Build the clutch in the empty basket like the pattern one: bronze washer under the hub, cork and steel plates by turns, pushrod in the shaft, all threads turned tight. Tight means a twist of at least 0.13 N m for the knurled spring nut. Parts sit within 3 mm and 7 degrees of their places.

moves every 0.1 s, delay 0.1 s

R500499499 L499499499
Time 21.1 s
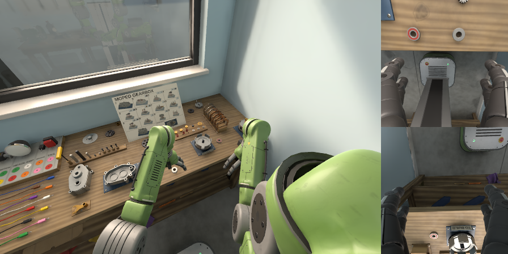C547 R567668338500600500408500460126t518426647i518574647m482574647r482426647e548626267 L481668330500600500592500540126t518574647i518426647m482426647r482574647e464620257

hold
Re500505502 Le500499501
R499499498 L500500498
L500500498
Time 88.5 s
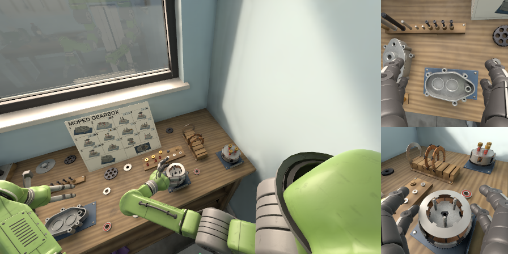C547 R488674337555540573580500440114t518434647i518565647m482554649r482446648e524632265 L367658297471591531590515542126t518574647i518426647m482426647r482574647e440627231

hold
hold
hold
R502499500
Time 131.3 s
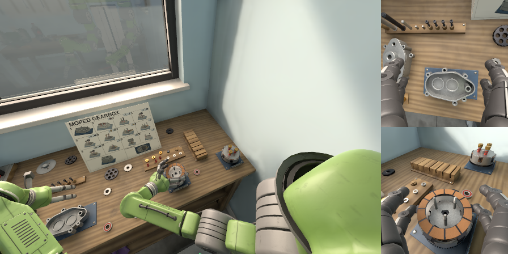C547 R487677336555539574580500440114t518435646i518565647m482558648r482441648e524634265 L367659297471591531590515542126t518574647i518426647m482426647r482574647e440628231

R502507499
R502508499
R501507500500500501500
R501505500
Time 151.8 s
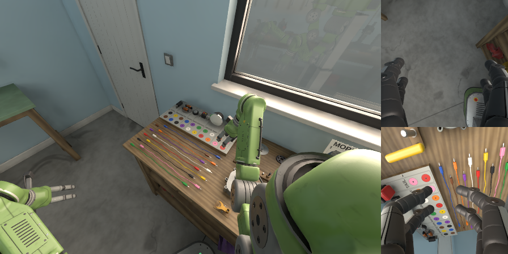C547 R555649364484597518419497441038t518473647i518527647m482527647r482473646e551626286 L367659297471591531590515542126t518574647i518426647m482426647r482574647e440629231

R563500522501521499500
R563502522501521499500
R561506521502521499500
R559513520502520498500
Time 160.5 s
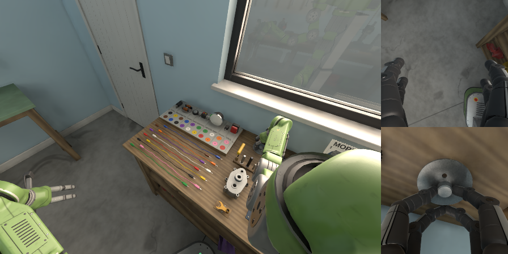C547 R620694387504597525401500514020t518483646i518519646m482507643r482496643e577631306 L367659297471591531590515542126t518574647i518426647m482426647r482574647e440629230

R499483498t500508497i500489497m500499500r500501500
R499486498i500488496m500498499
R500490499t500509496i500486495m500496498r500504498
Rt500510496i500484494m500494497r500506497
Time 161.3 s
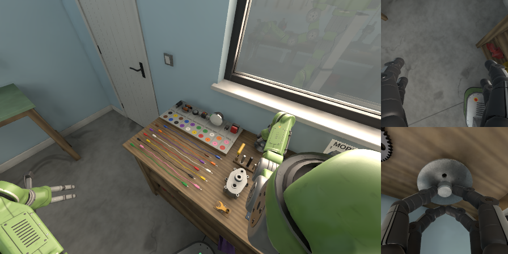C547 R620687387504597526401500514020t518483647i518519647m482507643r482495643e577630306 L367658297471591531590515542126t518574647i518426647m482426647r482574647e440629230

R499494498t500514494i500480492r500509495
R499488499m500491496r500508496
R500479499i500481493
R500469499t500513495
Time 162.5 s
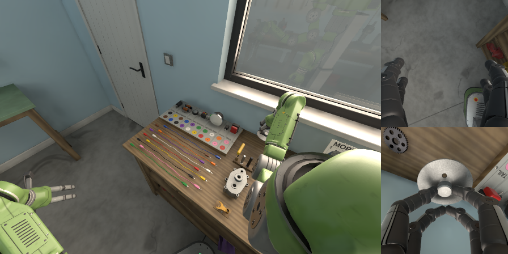C547 R612657384505596526402500517020t518483647i518519646m482507643r482496643e574627306 L367658297471591531590515542126t518574647i518426647m482426647r482574647e439629230

R443481478499506501500
R442484477499506501500
R442490477499506500500
R441495477499506500500
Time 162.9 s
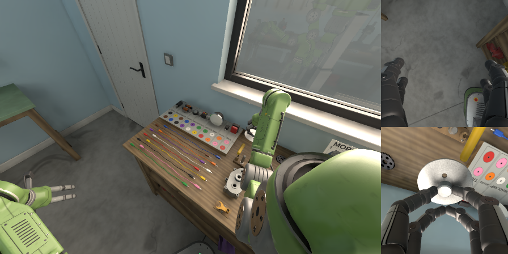C547 R590649376507596526403500526020t518483647i518519646m482507643r482496643e562630300 L367659297471591531590515542126t518574647i518426647m482426647r482574647e440629230

R440498476499506501500
R439499475499507501500
R440500476499507501500
R440501476499506501500
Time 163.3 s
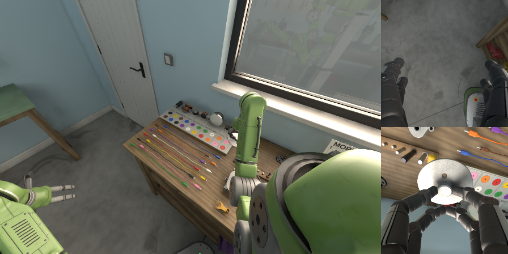C547 R565647367510596525406500535020t518483647i518519646m482507643r482496643e550632290 L367659297471591531590515542126t518574647i518426647m482426647r482574647e440629230

R440501475499506501500
R440501475499507500500
R440501476500507500500
R441503476500506501500
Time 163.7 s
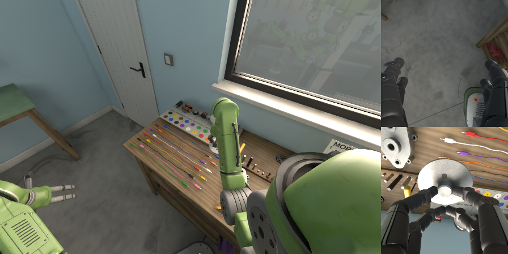C547 R540647358512596524410500544020t518483647i518519646m482507643r482496643e542630280 L367659297471591531590515542126t518574647i518426647m482426647r482574647e440629231

R442507477499506501500
R443513477499506501500
R444517477499506501500
R445520477500506501500
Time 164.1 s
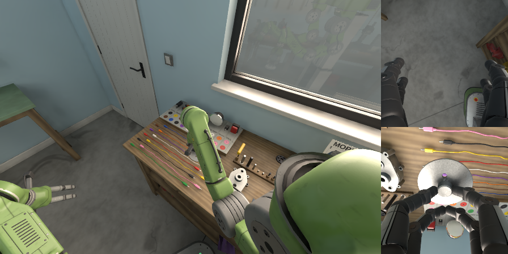C547 R515650349514596522415500552020t518483647i518519646m482507643r482496643e536628275 L367659297471591531590515542126t518574647i518426647m482426647r482574647e440629231

R449519479500506501500
R456517482500505501500
R469511487
R484506492499501501500
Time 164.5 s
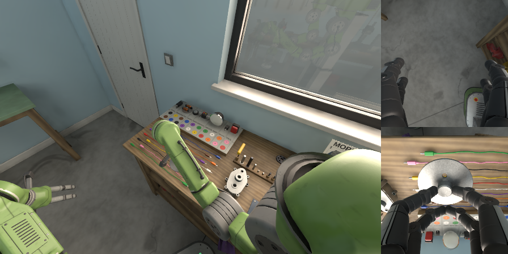C547 R494658341516596521420500559020t518483647i518519646m482507643r482496643e530631275 L367659297471591531590515542126t518574647i518426647m482426647r482574647e440629231

R495502496
hold
hold
R501500500
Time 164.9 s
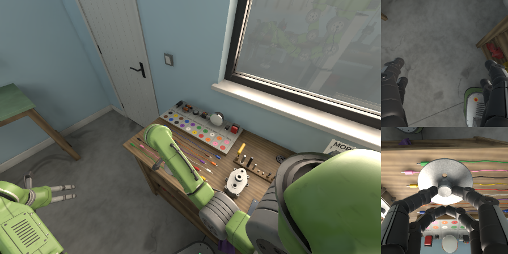C547 R489660339516597520420500560020t518483647i518519646m482507643r482496643e528631275 L367659297471591531590515542126t518574647i518426647m482426647r482574647e440629231

hold
hold
B497498496
B489493486
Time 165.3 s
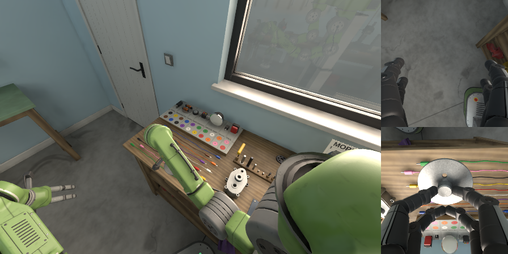C547 R489660339515597520420500560020t518483647i518519646m482507643r482496643e528631275 L367659297471591531590515542126t518574647i518426647m482426647r482574647e440629231

B479486472
B468480459
B458475448
B450471438
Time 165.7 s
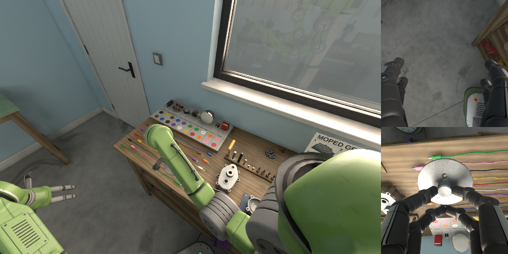C548 R491660338516597520420501560020t518483647i518519646m482507643r482496643e531631274 L369659296472591531590514542126t518574647i518426647m482426647r482574647e444629229

B446469432
R500499498501500500500 B444468429
B444468429
B446469432
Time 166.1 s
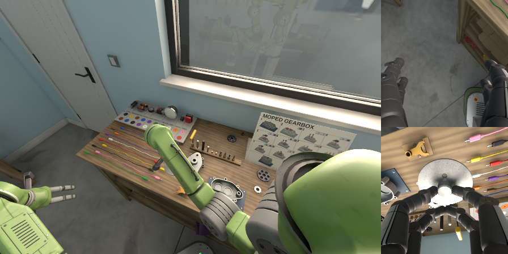C547 R489660338515597521420500560020t518483647i518519646m482507643r482496643e527631274 L367658297471591531590515542126t518574647i518426647m482426647r482574647e439629230

B451471437
B458475446
B466480456
B476485469
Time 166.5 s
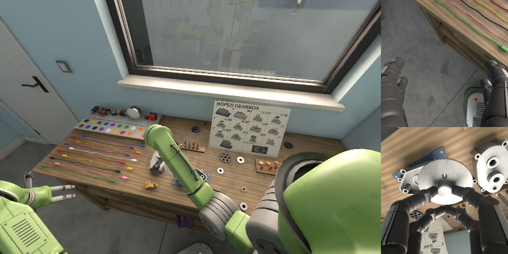C547 R488660339515597521420499560020t518483647i518519646m482507643r482496643e526632276 L367658298471591531590515542126t518574647i518426647m482426647r482574647e438629231

B487492483
B496495492
B498490488
B496478475
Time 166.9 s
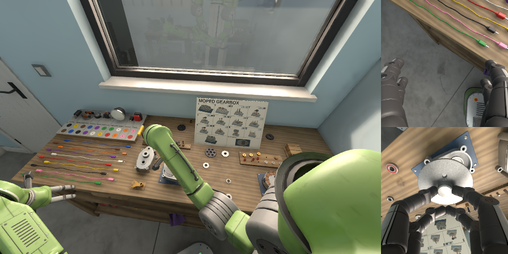C547 R488659339515597521420499560020t518483647i518519646m482507643r482496643e526632277 L366658298471590531590515542126t518574647i518426647m482426647r482574647e438629232

B491466460
B487455448
B484447439
B483442432
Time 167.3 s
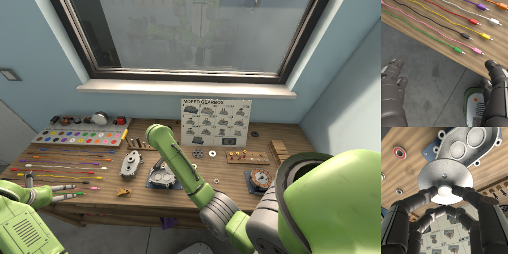C547 R492660339516596521420500560020t518483647i518519646m482507643r482496643e533632275 L370659297472591531590514542126t518574647i518426647m482426647r482574647e445629230

B482439428
B482439428
B482441430
R499498498 B484446435
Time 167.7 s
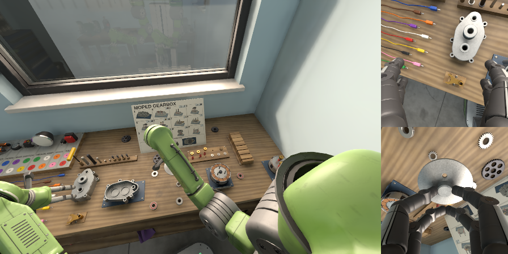C547 R489660338515597521420500560020t518483647i518519646m482507643r482496643e528632274 L367659297471591530590515542126t518574647i518426647m482426647r482574647e440629230

B486452442
B489461453
B492471465
B496483479
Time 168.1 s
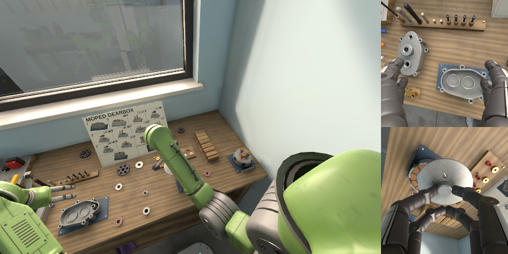C547 R488660338515597521420499560020t518483647i518519646m482507643r482496643e526631274 L367658297470591530590515542126t518574647i518426647m482426647r482574647e438629230

hold
hold
R496499498500500499500
R500499499
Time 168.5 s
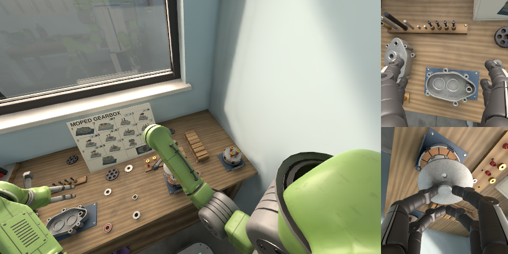C547 R488660339515597521420500560020t518483647i518519646m482507643r482496643e527631275 L366659297471591530590515542126t518574647i518426647m482426647r482574647e439629231

hold
hold
hold
R501500499
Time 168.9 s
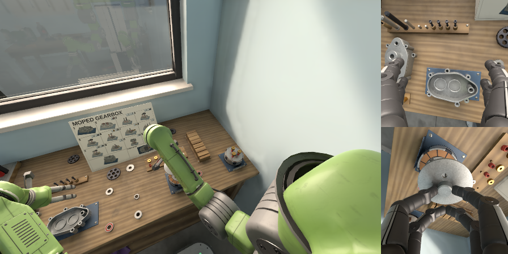C547 R489660339516597521420500560020t518483647i518519646m482507643r482496643e528631275 L368659297471591531590515542126t518574647i518426647m482426647r482574647e440629231

hold
hold
R503505498
R507512496500501500500e506507495
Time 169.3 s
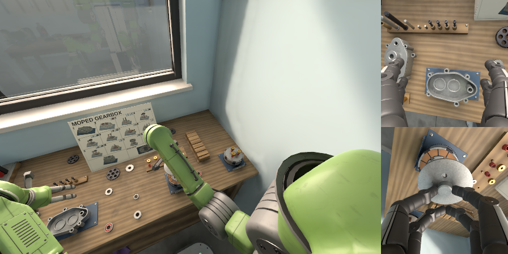C547 R489660339516597521420500560020t518483647i518519646m482507643r482496643e528631275 L367659297471591531590515542126t518574647i518426647m482426647r482574647e440629231

R509518495500502500500e508508492
R509520496e508509492
R506515497500501501500e506507494
hold
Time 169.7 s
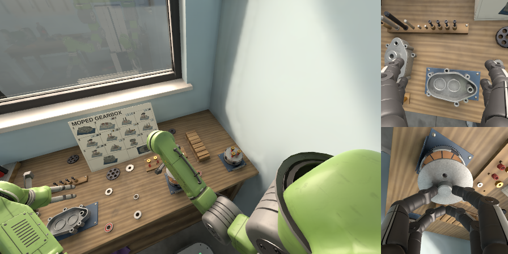C547 R492666337516596521421500562020t518483647i518519646m482507643r482496643e531634273 L367658297471591531590515542126t518574647i518426647m482426647r482574647e440629231

hold
R501500500
hold
R501499499
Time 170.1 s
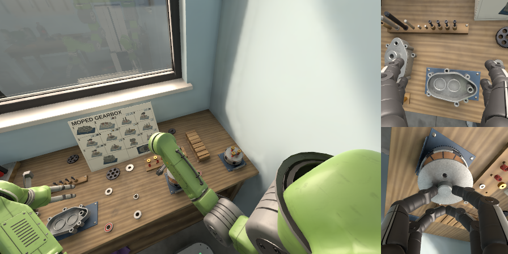C547 R492668337516597520422500562020t518483647i518519646m482507643r482496643e532635272 L367658297471591531590515542126t518574647i518426647m482426647r482574647e440629231

hold
R501500499500500499500
R501501499500501498500
R501501499499502497500e497494503
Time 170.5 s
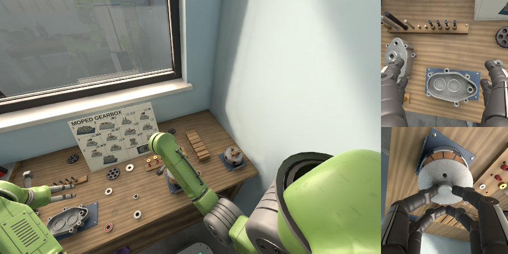C547 R492668337516597520422500562020t518483647i518519646m482507643r482496643e531635272 L367658297471591531590515542126t518574647i518426647m482426647r482574647e440629231

R501502499499502496500
R501504500
R501506499500501499500
R501503499
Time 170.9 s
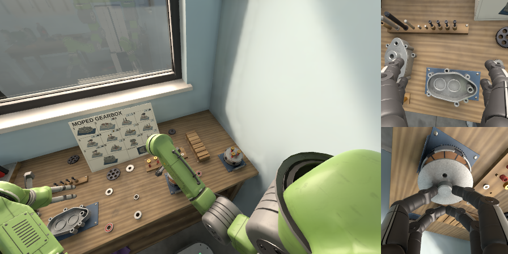C547 R492671337521596519423505564020t518483647i518519646m482507643r482496643e530635273 L367659297471591531590515542126t518574647i518426647m482426647r482574647e440629231

R501501499500500500500
hold
hold
hold
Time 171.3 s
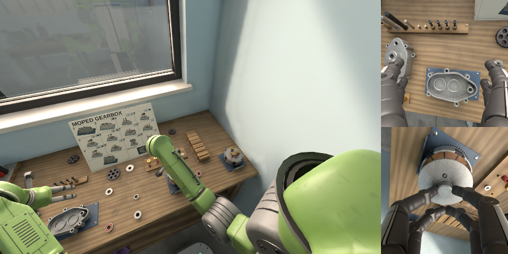C547 R492672337522596519423505564020t518483647i518519646m482507643r482496643e530635273 L367659297471591531590515542126t518574647i518426647m482426647r482574647e440629231

hold
R502500499
R503500499
hold
hold
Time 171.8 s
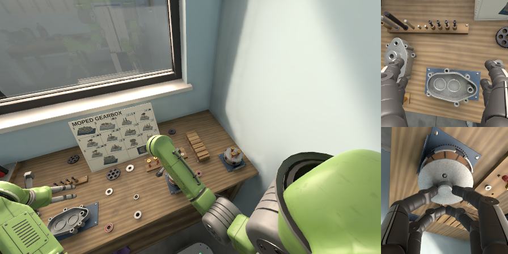C547 R493672337522596519423505564020t518483647i518519646m482507643r482496643e531635273 L367659297471591531590515542126t518574647i518426647m482426647r482574647e440629231

R501503500
R501507500
R502512499
R502515499t500514494i499482493
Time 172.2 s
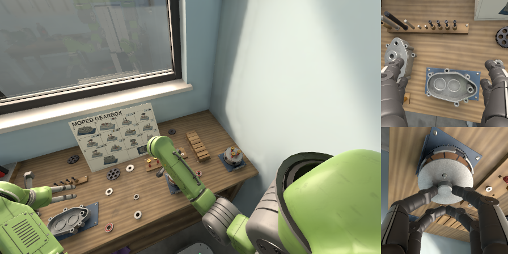C547 R493674337522596519423505564020t518483647i518519646m482507643r482496643e531636273 L367659297471591531590515542126t518574647i518426647m482426647r482574647e440629231

R501513499
R501509499
R502504499
Rt500514494i499480492m500490495r500509495
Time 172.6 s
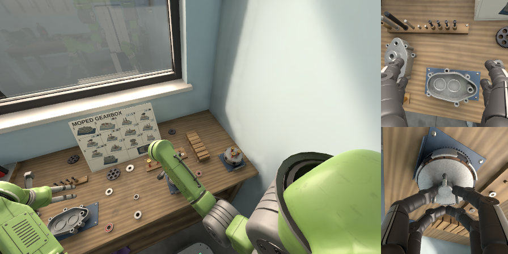C547 R493679337522596519423505564020t518483646i518519646m482507643r482496643e531639272 L367659297471591531590515542126t518574647i518426647m482426647r482574647e440629231

R501500499
hold
Rt500511496i500484495m500492497r500507497
Rt500504499i500495499m500497499r500503499
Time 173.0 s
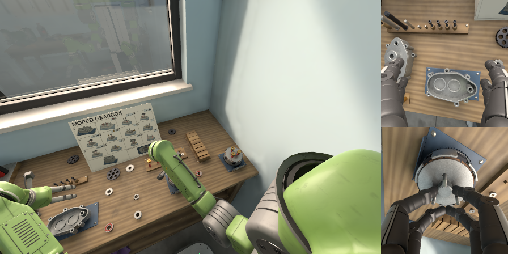C547 R493679337522596519423505564020t518483646i518519647m482507643r482495643e531639272 L367659297471591531590515542126t518574647i518426647m482426647r482574647e440629231

Rt500499500i500501500m500501500r500499500
Rt500499500i500501500m500501500r500499500
Rt500498500i500501500m500502500r500498500
Rt500498500i500502500m500502500r500498500
R501497500t500495500i500505500m500507501r500493501
R501490500t500497500i500505499m500510502r500488502
R501482499i500502500m500510502r500488503
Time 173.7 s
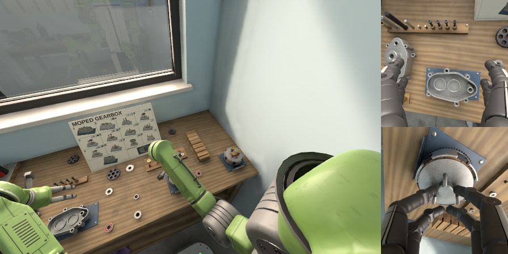C547 R493679337522596519423505564028t518479647i518523647m482511644r482491644e531639272 L367659297471591531590515542126t518574647i518426647m482426647r482574647e440629231

R499476500501499500500i500499500m500508502r500491502
R494474502501497499500i500497500r500494501
R481484508502492499500e486488509
R467497514503486499500e482495512
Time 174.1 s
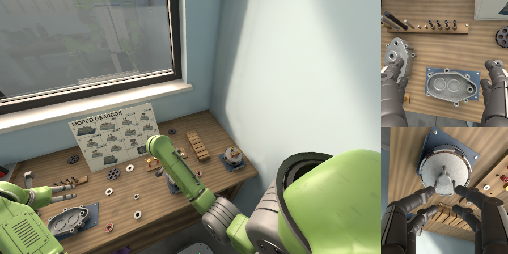C547 R492670338522596520422504563031t518478647i518524647m482521646r482479646e530635273 L367659297471591531590515542126t518574647i518426647m482426647r482574647e440629231

R455511519505480499500m500501500
R447519522506477499500
R443521523506476500500
R444522521506476502500
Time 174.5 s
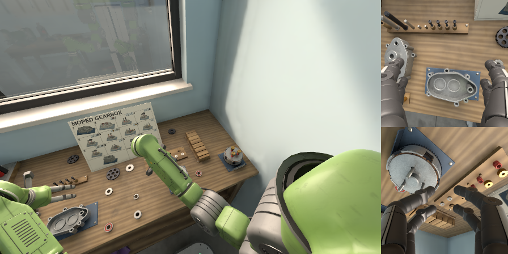C547 R474672346518594530409504541030t518478647i518523647m482523647r482477646e520634279 L367658297471591531590515542126t518574647i518426647m482426647r482574647e440629231

R450521518506477503500
R459520515505481502500
R474514510504488502500
R488509505502494502500
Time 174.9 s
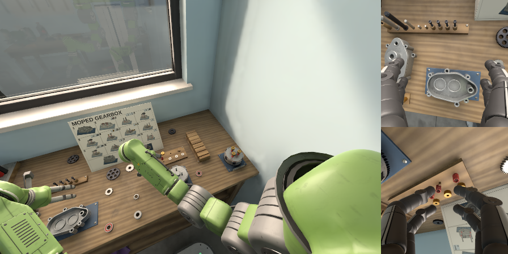C547 R453681354507591540401502512030t518478647i518523647m482523647r482477646e511635283 L368658297471591531590515542126t518574647i518426647m482426647r482574647e441629231

R497504501501497502500
hold
hold
hold
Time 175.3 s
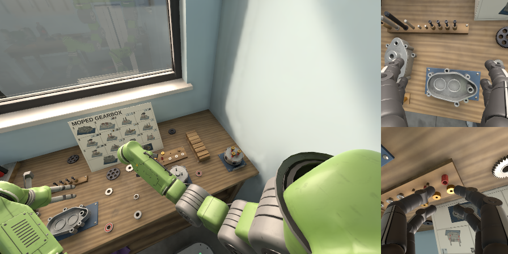C547 R449684356503591542400500506030t518478647i518523647m482523647r482477646e510635284 L368658297471591531590515542126t518574647i518426647m482426647r482574647e440629231

R500503500
R500507500
R500512500
R501514500
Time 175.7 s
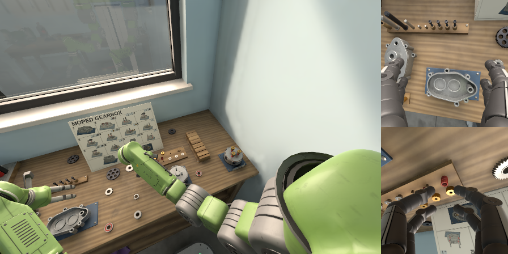C547 R449686356503591542400500506030t518478647i518523647m482523647r482477646e510636284 L368658297471591531590515542126t518574647i518426647m482426647r482574647e440629231

R501511500
R501505500
hold
hold
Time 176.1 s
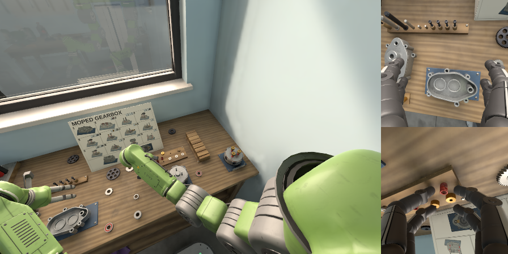C547 R449690356503591542400500506030t518478647i518523647m482523647r482477646e510636284 L368658297471591531590515542126t518574647i518426647m482426647r482574647e440629231

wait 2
Rt500503500i500497500m500497500r500502500
Rt500509500i500492500m500492500r500508500
Rt500511500i500488500m500489500r500511500
Rt500504499i500495499m500495499r500505499
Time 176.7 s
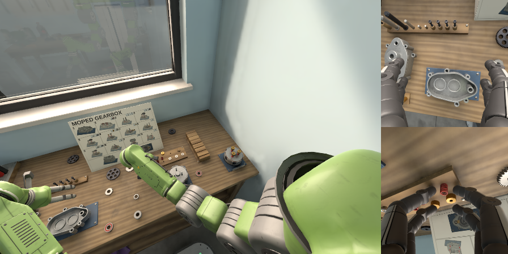C547 R449690356503590542400500506023t518481647i518520647m482520647r482480646e510637284 L368658297471591531590515542126t518574647i518426647m482426647r482574647e440629231

Rt500502500i500499500m500499500r500501500
Ri500499500m500497500r500503500
Rt500504499i500494499m500495499r500504499
Rt500507497i500489496m500490496r500509497
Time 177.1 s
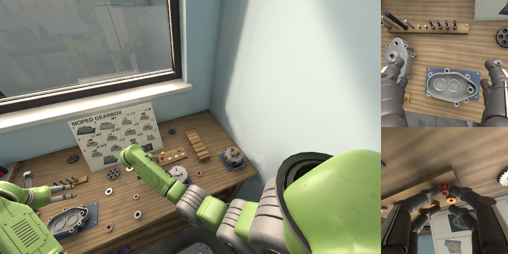C547 R449690356503590542400500506012t518487647i518515647m482514646r482486646e510637284 L368658297471591531590515542126t518574647i518426647m482426647r482574647e440629231

Rt500510496i500486494m500488495r500511495
R501495499i500488495
R503490499i500488495r500506498
R510483497500498500500
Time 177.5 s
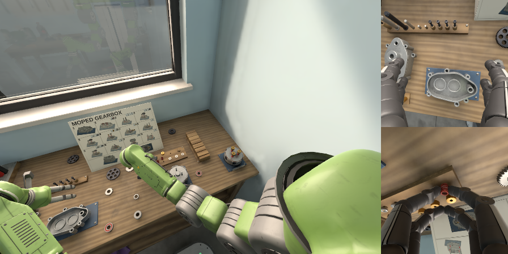C547 R449689356503590542400500506008t518488646i518513646m482506643r482493643e510636284 L368658297471591531590515542126t518574647i518426647m482426647r482574647e440629231

R519478493499496500500
R534475488499492500500
R547475485500488500500
R555475482500486500500
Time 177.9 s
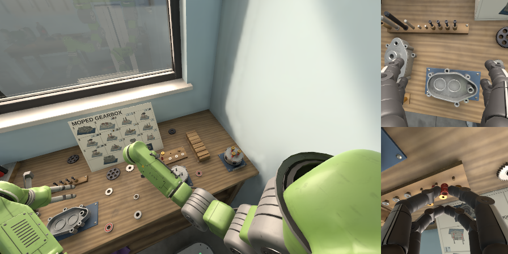C547 R456681353499591542400500499008t518488646i518513646m482506644r482493644e517638280 L368659297471591531590514542126t518574647i518426647m482426647r482574647e441629230

R556476482500486499500
R553478483500487499500
R546483485500489499500
R532490489500492499500
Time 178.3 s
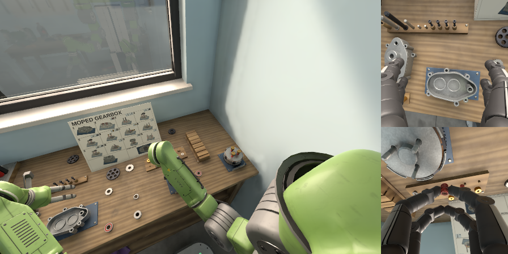C547 R480670345490590541403499477008t518488646i518513646m482506644r482493644e537642266 L367658297471591531590515542126t518574647i518426647m482426647r482574647e440629231

R518497494
R508500498
hold
hold
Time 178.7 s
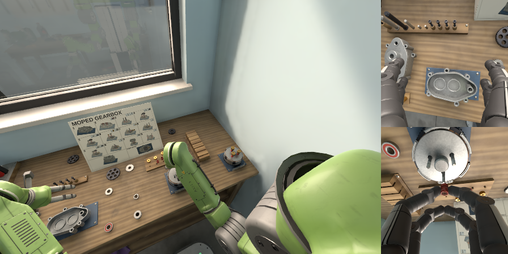C547 R487668343488591541404500472008t518488646i518513646m482506644r482493644e540642264 L367658298471591531590515542126t518574647i518426647m482426647r482574647e440629231

R501499499500499500500
hold
R501499499500500500500
hold
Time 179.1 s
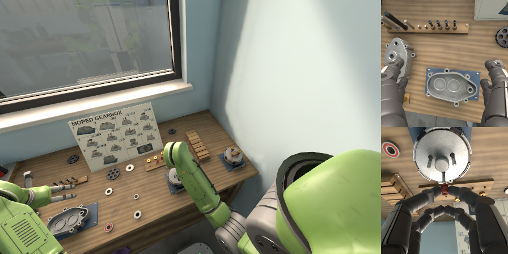C547 R487668343488591541404500471008t518488646i518513646m482506644r482493644e540642263 L367658297471591531590515542126t518574647i518426647m482426647r482574647e440629231

hold
R501501499
R501502499
R502504500
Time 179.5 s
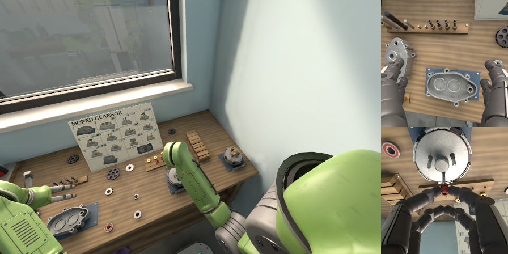C547 R487669343488591540404500472008t518488646i518513646m482506644r482493644e540642263 L367658297471591531590515542126t518574647i518426647m482426647r482574647e440629231

R502506500
R502511499
R501515499
R501515500
